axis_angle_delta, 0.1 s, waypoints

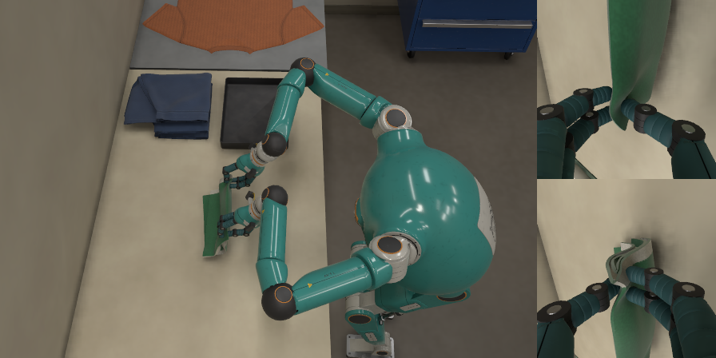R 579 -49 102, 58 7 -81, -80 -11 -58, 3, tips 0 -14 144, 12 7 146, -12 6 145. L 553 139 102, 58 8 -81, -80 -10 -59, 5, tips 0 3 142, 12 -21 146, -12 -18 147. Base. Camera 306 1023 1651, 8 -58 -81, -99 -14 0

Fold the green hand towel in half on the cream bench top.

right position: -0.8 -0.1 -0.6; rotation: 0.11 0.99 0.02 0.6; gripper: 0.0; thumb: 0.0 1.6 -0.7; index: 0.0 -1.2 -0.7; middle: 0.0 -1.2 -0.5
left position: -0.8 -0.1 -0.6; rotation: -0.25 -0.91 0.33 0.3; gripper: 0.0; thumb: 0.0 -1.3 -0.6; index: 0.0 1.3 -0.5; middle: 0.0 1.7 -0.7
base: 0.0 0.0 0.0
